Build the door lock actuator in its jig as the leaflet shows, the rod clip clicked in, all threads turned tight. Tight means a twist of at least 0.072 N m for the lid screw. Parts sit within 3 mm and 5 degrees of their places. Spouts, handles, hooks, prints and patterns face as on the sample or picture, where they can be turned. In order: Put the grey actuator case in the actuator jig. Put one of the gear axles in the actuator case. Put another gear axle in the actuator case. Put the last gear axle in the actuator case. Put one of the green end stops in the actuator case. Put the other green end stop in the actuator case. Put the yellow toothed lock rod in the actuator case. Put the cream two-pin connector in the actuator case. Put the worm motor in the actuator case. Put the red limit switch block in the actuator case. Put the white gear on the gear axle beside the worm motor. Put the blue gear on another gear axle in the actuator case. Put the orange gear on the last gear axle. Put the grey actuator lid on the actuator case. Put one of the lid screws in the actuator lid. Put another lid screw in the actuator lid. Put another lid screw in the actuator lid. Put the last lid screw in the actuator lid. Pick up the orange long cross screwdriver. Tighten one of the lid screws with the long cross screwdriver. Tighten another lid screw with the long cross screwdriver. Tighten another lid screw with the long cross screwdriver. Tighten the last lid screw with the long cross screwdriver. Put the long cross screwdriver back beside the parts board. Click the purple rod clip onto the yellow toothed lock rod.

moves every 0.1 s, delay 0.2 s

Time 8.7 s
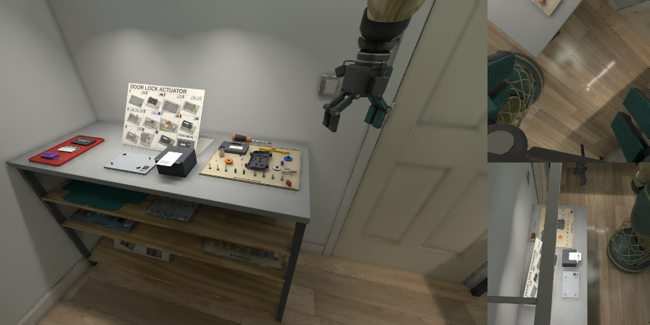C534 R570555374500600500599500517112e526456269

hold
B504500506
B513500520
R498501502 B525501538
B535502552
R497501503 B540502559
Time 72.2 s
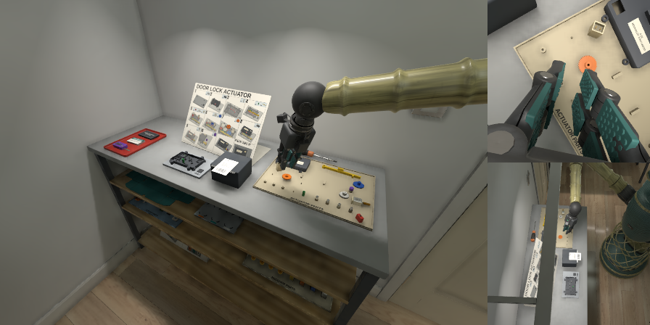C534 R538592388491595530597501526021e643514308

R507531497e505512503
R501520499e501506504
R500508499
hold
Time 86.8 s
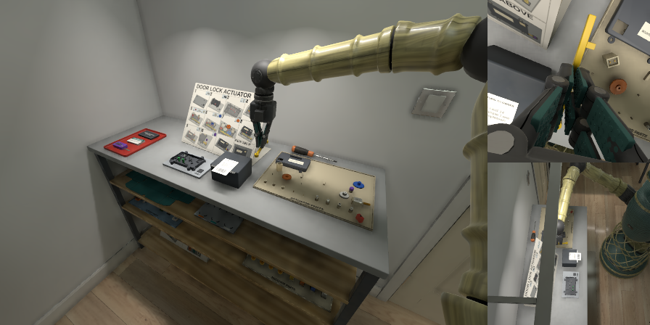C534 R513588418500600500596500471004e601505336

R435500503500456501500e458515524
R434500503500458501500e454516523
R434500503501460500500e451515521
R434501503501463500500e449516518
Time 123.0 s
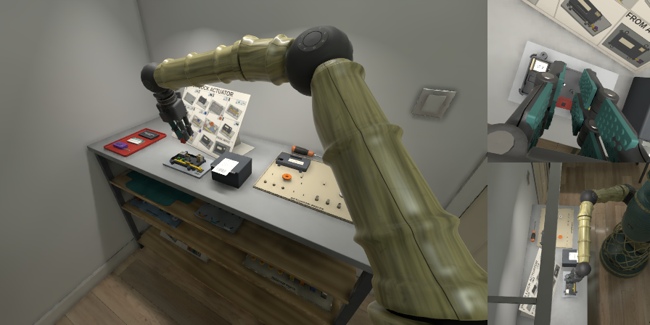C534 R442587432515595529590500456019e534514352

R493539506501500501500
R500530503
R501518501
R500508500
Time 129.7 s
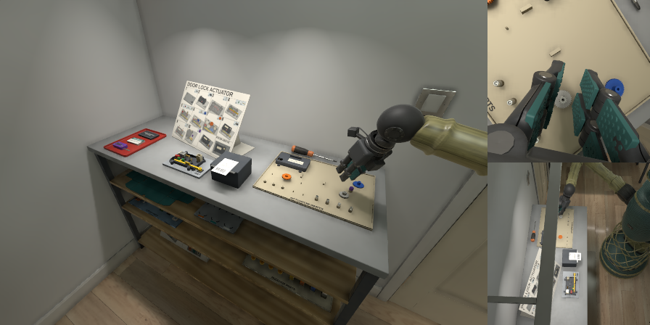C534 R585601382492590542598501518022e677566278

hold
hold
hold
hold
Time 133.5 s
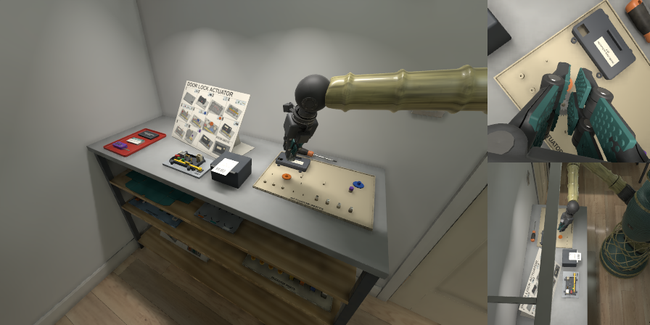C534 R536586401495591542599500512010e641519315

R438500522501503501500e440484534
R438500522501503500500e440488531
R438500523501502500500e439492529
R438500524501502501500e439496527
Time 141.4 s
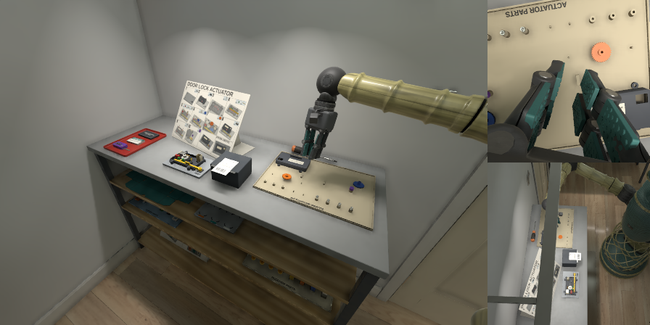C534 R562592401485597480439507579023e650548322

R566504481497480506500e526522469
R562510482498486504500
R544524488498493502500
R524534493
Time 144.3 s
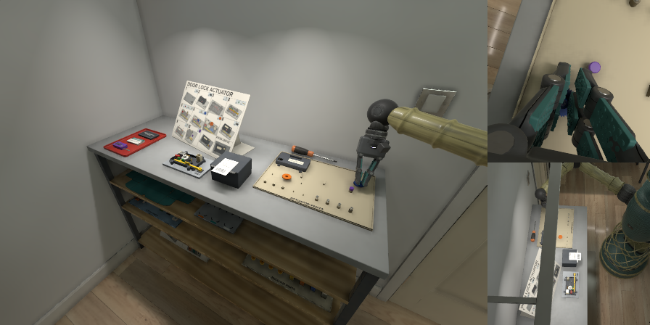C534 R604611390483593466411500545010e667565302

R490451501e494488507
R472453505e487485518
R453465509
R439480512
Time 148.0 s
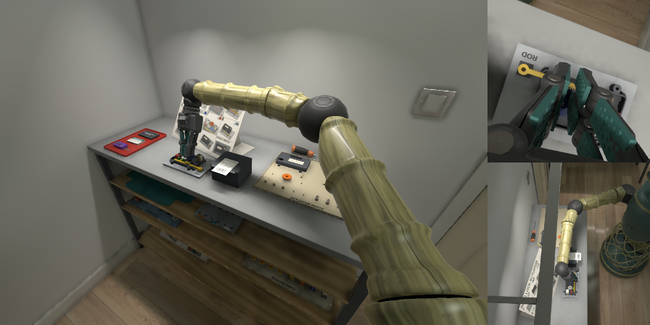C534 R444603423482593466411499545010e548547368

R500504500e501506502
R500504500
hold
hold
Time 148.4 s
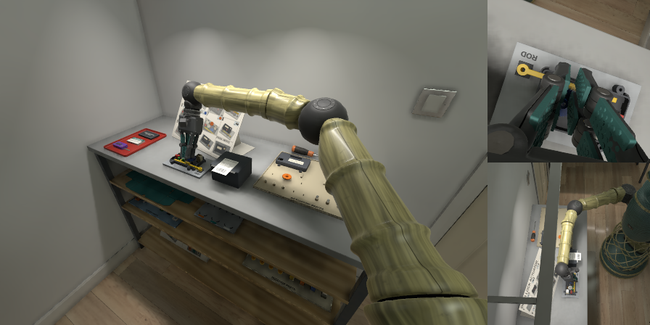C534 R444605423482593466411499545010e549549368

hold
R499504500
R499508500
R499510500
R500509500
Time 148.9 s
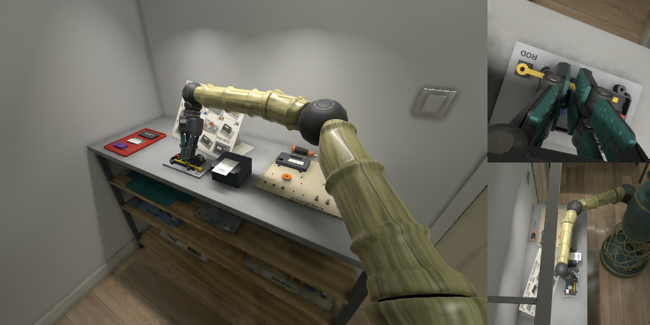C534 R444606423482593466411499545010e549550368

hold
hold
R500502500500500500510
R500502500499500500506
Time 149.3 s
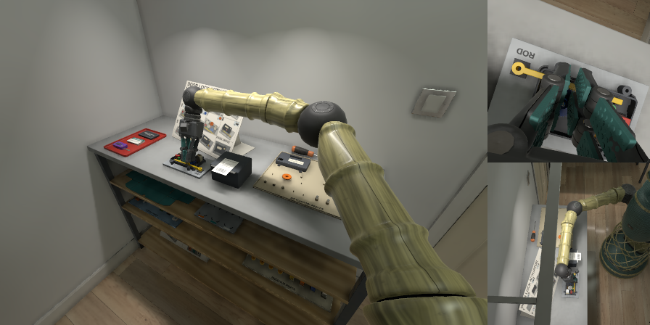C534 R444610423482593467411499545010e549551369

hold
R500499500500500500500
R500498499
R500494499
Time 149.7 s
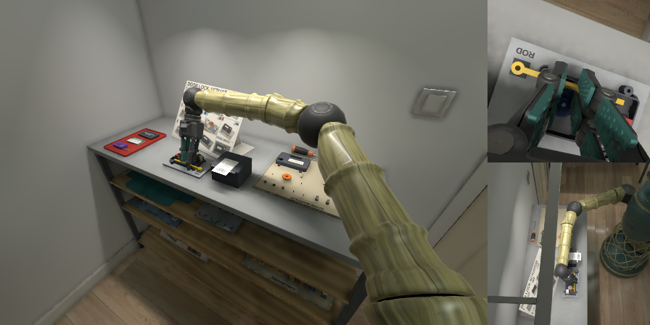C534 R444610423482592466411500545016e549552368

R500489500
R500482500
R501476499500501500500
R512467497501504499500e514483496
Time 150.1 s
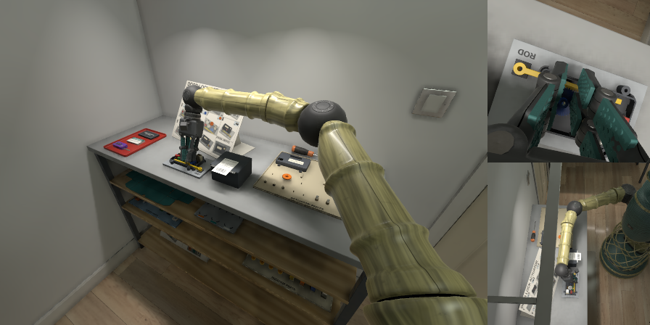C534 R444608423482592466411500545016e549550368

R526461495501508497500
R546472492502518495500
R559488489503528493508e570472485
R566498488504535493500e578475479
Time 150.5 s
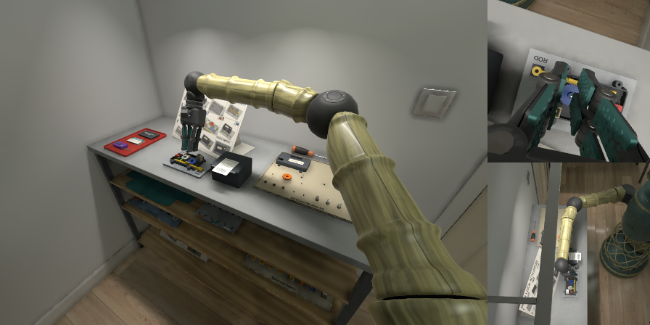C534 R449595422482593468414501551016e555543366

R567500488504540493500e576474473
R565500487504543495500e571474469
R563499488504544496500e566476465
R563499489503543498500e562480462
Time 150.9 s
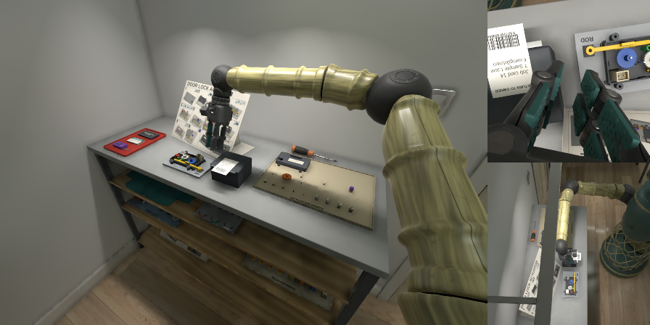C534 R476592417480596483449504586024e586531357

R563500489503543501500e560484459
R564500488503542503500e559489457
R565500487503539504500e558496455
R563503488502534504500e554504457
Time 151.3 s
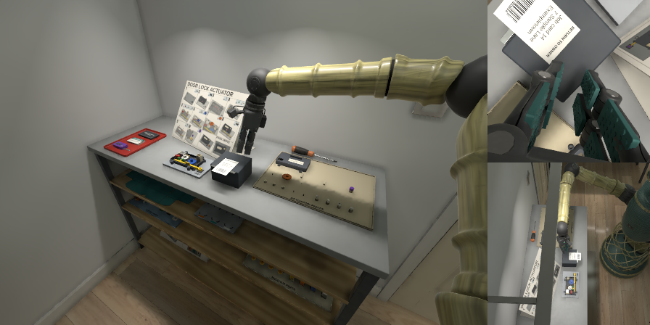C534 R504592412477597503512500599024e614522340

R559508489501528504500e549511461
R542520492500516503500
R524530495500506501500
R509529499
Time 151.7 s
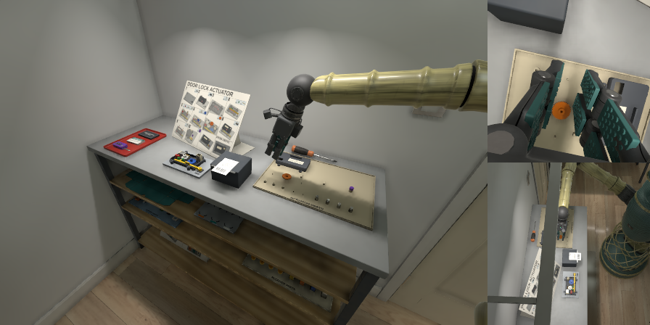C534 R531593407476595519560499580024e638523322

R502518500
R500508499
hold
R499500500
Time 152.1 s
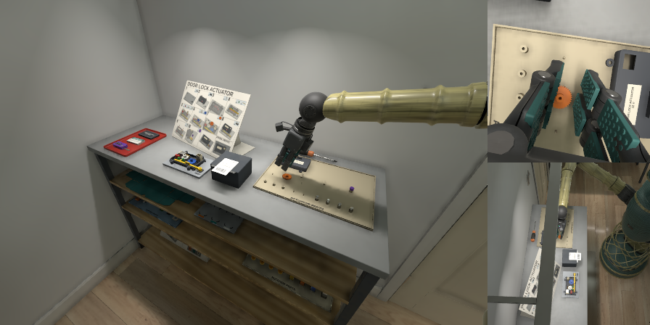C534 R538604406476595520564500577024e643528319

hold
hold
hold
hold
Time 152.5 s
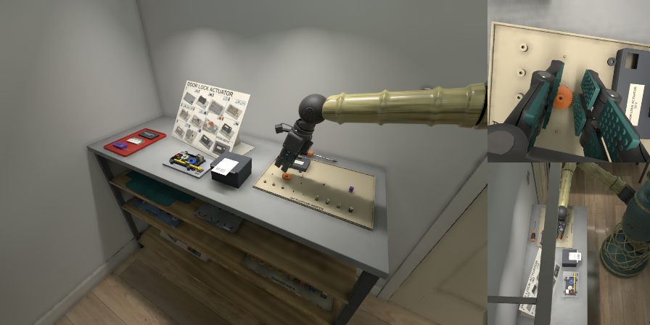C534 R538605406476595520564500577024e643528319

R499499500
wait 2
R499500500
hold
R499504499
R500511498
R500516498e502508503
R500515499
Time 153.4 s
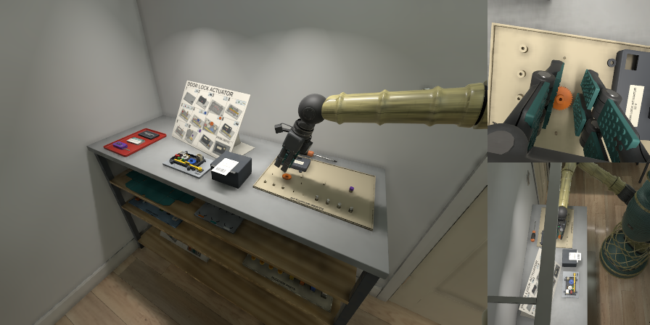C534 R537605406476595520564500577024e643528320

R500511500
R499505500500501500500
R499500500500501500476
hold
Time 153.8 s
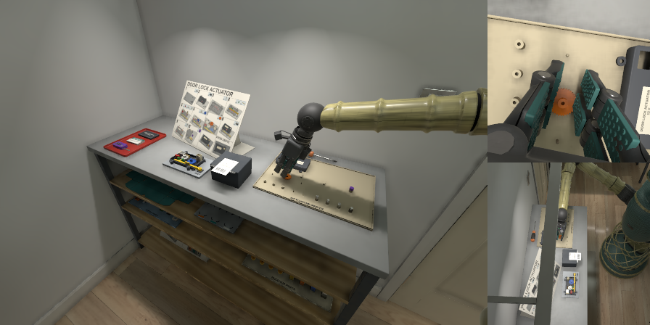C534 R537612405476595520564500577024e643530321

R500500500
hold
hold
hold
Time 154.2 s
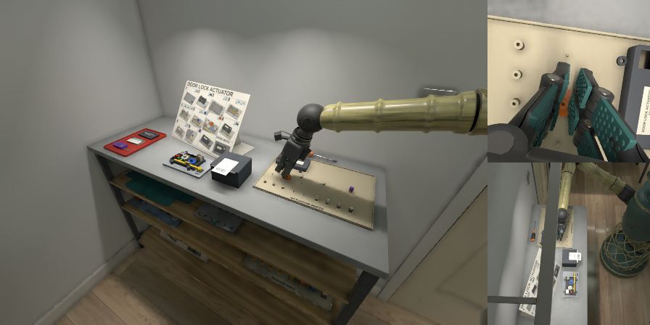C534 R537612405476595520564500576011e643530321

R499498500
R499494500
R499487500
R500481499
R498472500e499493496
R493460501e496488497
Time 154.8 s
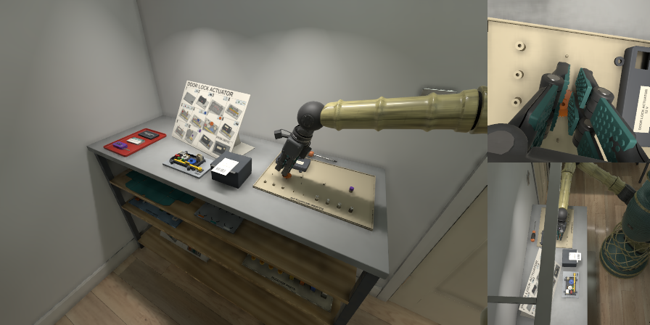C534 R537609405476595520564500576011e643529320

R480459505e484481505
R461469511e467477518
R445483516e455478528
R440494518e450482532
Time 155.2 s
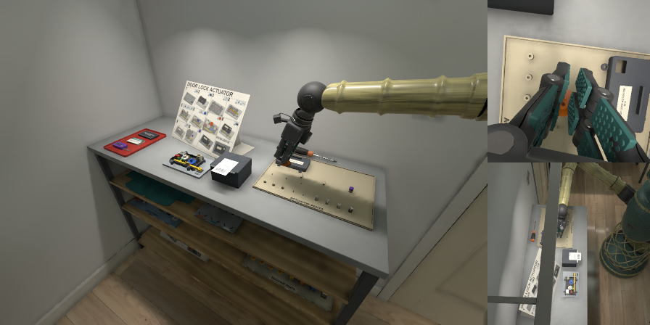C534 R534595406476595520564500576011e640524320

R440498517e450486531
R440500517e449490529
R439501517e448493527
R439501517500500501500e447495526
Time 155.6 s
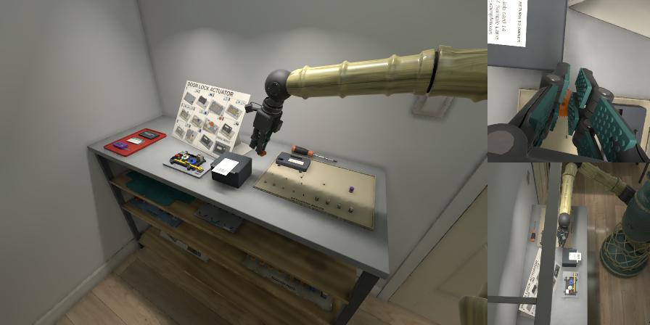C534 R510590413477595519564500577011e619516333

R440499517e447497524
R440500517e445500522
R440501518e445503520
R439500518e444505518
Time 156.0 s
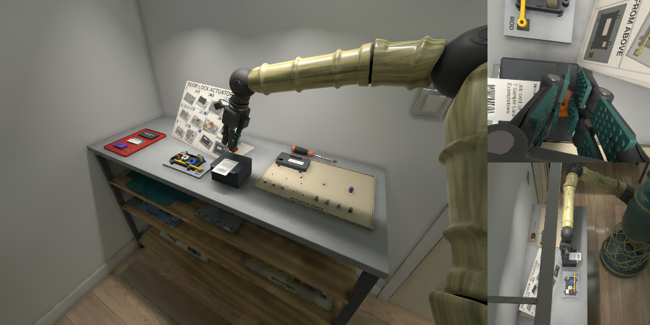C534 R483590421476595519564501577011e596513345

R440501517e443507516
R441501517e443510513
R448508516e450514512
R460519512
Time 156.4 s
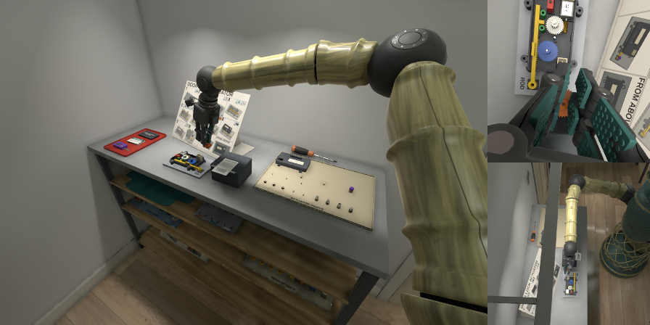C534 R457590428476595518564501577011e571515353

R476525508
R490523504501500501500
R498515502
R501508501
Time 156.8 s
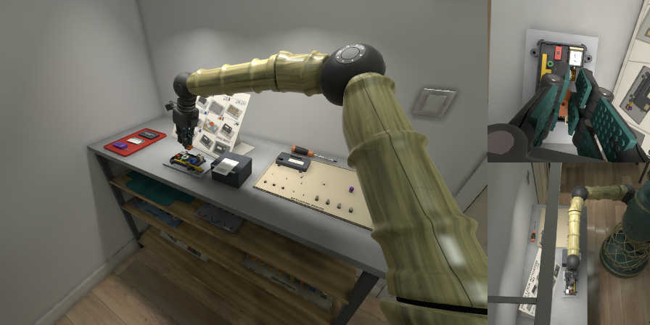C534 R439597434476595519564501577011e553521358

R501503500
hold
R500500500
hold
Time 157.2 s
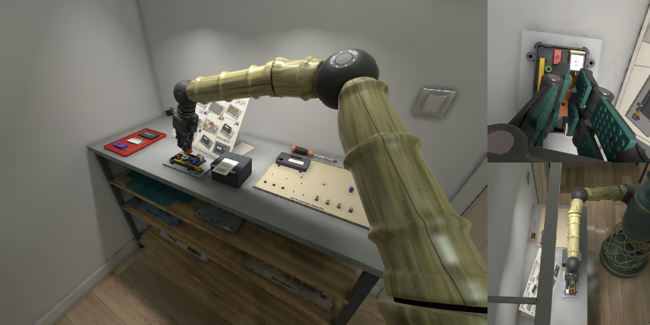C534 R439601434476595519564501577011e552523358

hold
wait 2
R501500499
hold
hold
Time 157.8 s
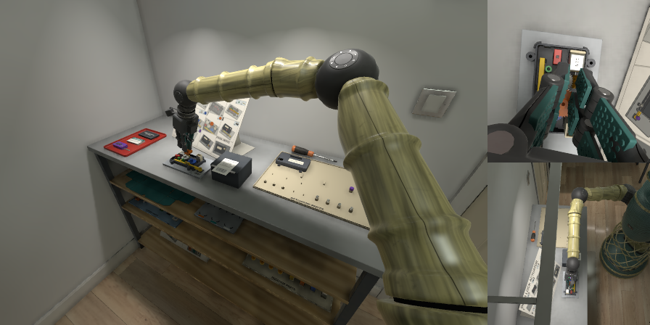C534 R439602434476595519564501577011e552523358

hold
R499502500
R499504501
R499505501
R499505500
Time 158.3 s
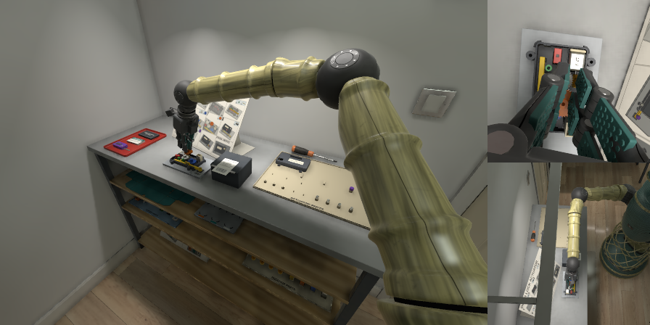C534 R439602434476595519564501577011e552523359

R500504499
R500503500
hold
hold
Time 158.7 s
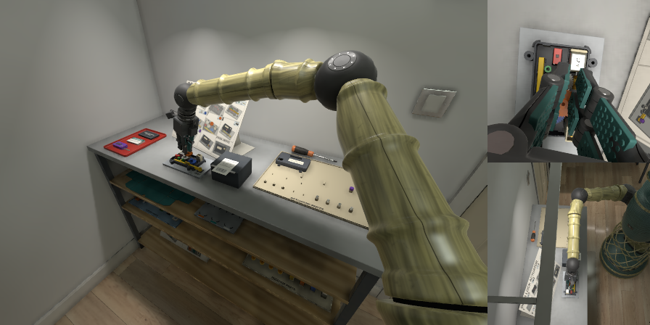C534 R439604434476595519564501577011e552524359

hold
R499504499
R499508499501500500500
R499510500e501506503
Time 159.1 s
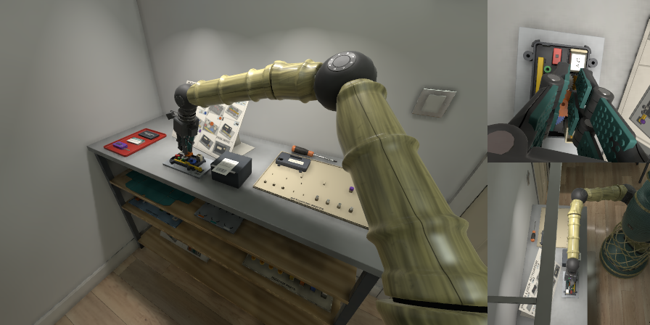C534 R439605434476595519564501577011e552524359

R500508500e501506503
R500506500
hold
hold
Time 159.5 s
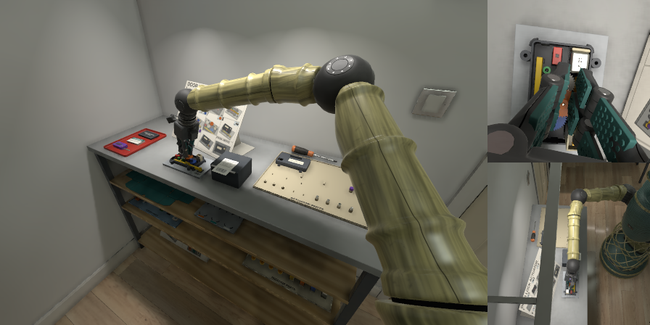C534 R439608434476595520564500577011e552526360

R500501500500500500510
R500501500500500500505
hold
hold
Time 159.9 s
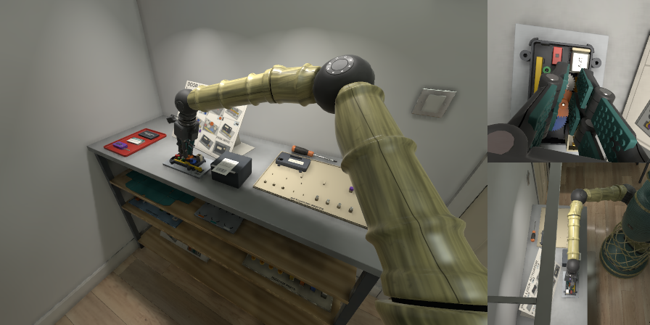C534 R439608434476595520564500577013e552526360

R499498500
R499494500
R500486499
R500479499
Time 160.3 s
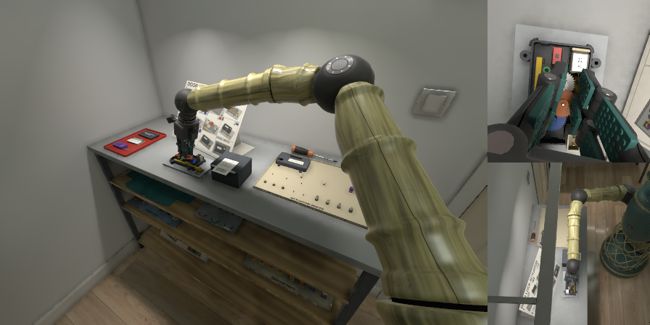C534 R438608434476595520564500577016e551526360

R507471498
R518465494e520484492
R535469489499499499500e535484490
R551483484498498497500e546485489
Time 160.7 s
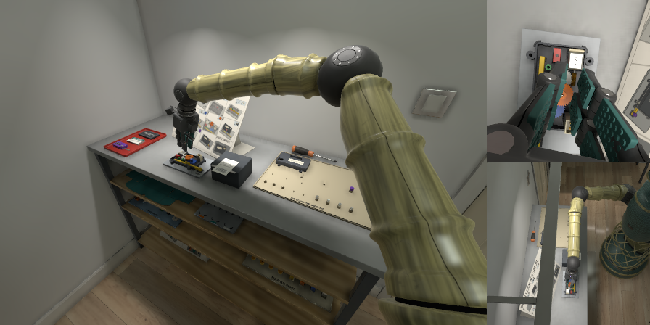C534 R441598434476595520564500577016e553521358

R560496482497498496500e552489488
R563500481497498496500e553492487
R563501482496497495540e550495486
R564500486496497494540e547498486
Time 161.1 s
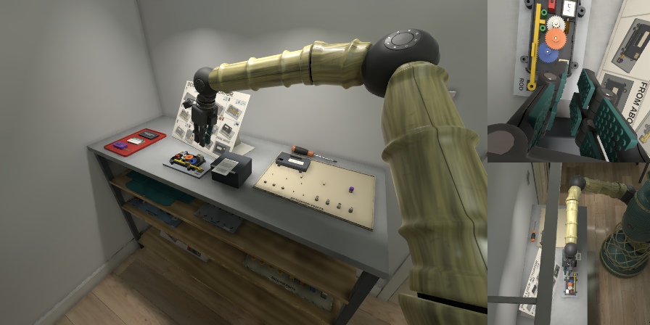C534 R463592427479596518562499578016e571515353

R564501490496497494540e545501486
R565502494495497494540e542503486
R566501498495497494529e539504486
R565501501496497494500e537506486
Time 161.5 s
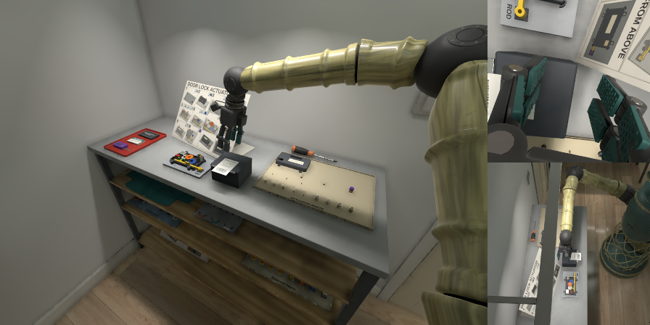C534 R490592421485598512559499581064e593514346

R565500504496497494500e534508487
R565500506496497494500e531508488
R564501508496497494500e528509489
R565501509496497494500e527509488
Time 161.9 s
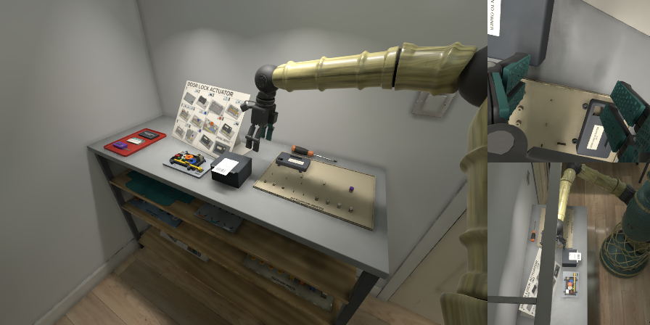C534 R518591422492599506555499583090e610516340

R563505509496498495500e526511489
R560512509497498496500e525513490
R547522508e520514493
R526532504e512515499
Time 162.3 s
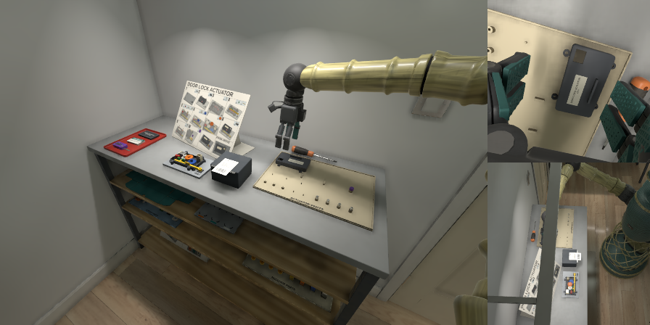C534 R545593425498600501552500586090e622521334

R509532501
R502523500
R500511500
hold
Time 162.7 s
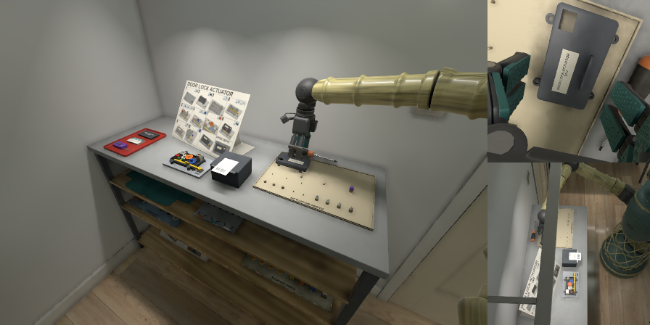C534 R555605427500600500551500586090e629527333

R499501500
hold
hold
hold
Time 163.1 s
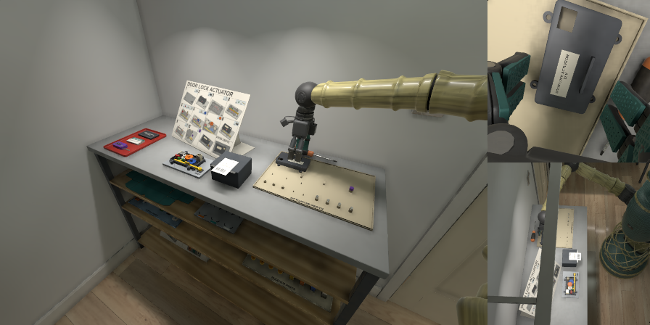C534 R556607427500600500551500586090e628527333

hold
R499499500
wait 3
R498490500500500501500
R495479501500501503460
R487467503502505510460e507499494
R478462505503508518460e514506492
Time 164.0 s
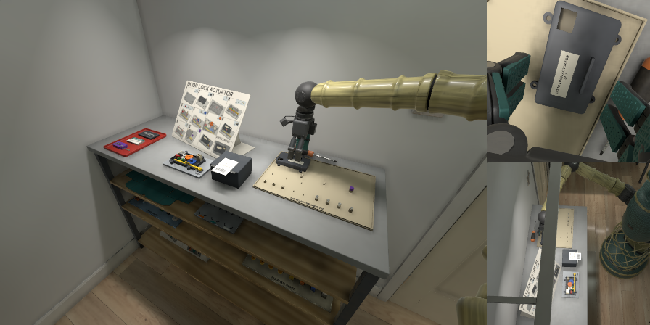C534 R555605427499600500551500586090e628527333

R468468506503510524460
R460478507503512527482
R454487508502512529500
R452493508500511530500
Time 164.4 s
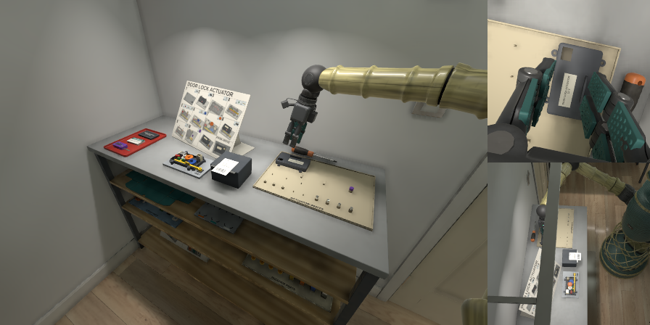C534 R546591430476597505559510580036e632528331

R450497507499510530500e509530507
R449497507499509528500e505530510
R453497507499507521500e497522512
R459497506499504514500
